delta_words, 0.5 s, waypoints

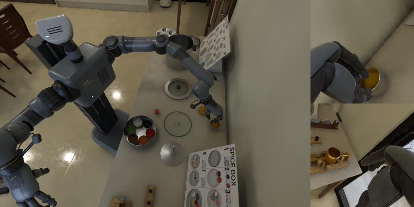R -402 589 48, 0 100 0, 45 0 -89, 96, tips 17 -13 122, 29 106 123, 6 107 125, -18 107 121. L 295 824 418, 8 100 -5, -85 9 52, 18, tips 17 -30 123, 25 -64 125, 6 -64 125, -13 -40 66. Base. Camera 898, -4 84 55, 100 5 0

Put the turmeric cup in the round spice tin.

R right 0t500500500 L left 1 down 32 near 3 close 5t500497499i500503499m500502499r500499500 B500500500
